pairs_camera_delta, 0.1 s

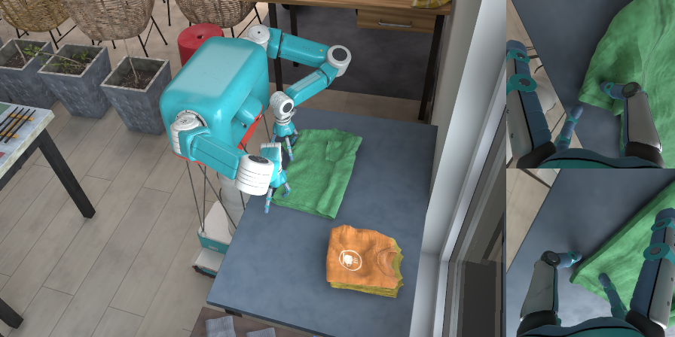R 85 89 1737, 12 66 74, 91 22 -34, 40, tips 0 -27 123, 96 0 108, 0 27 123, -96 0 109. L 126 -98 1897, 10 67 74, 97 -24 8, 40, tips 0 27 123, 96 0 109, 0 -27 123, -96 0 109. Base. Camera 1369, -12 -66 -74

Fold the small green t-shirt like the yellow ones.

R: position x=+0 y=+1 z=+2 thumb thumb_x=+0 thumb_y=+0 thumb_z=+0 index index_x=+0 index_y=+0 index_z=+0 middle middle_x=+0 middle_y=+0 middle_z=+0 ring ring_x=+0 ring_y=+0 ring_z=+0 | L: position x=+0 y=+2 z=+2 thumb thumb_x=+0 thumb_y=+0 thumb_z=+0 index index_x=+0 index_y=+0 index_z=+0 middle middle_x=+0 middle_y=+0 middle_z=+0 ring ring_x=+0 ring_y=+0 ring_z=+0 | base forward=+0 left=+0 turn_left=+0.0
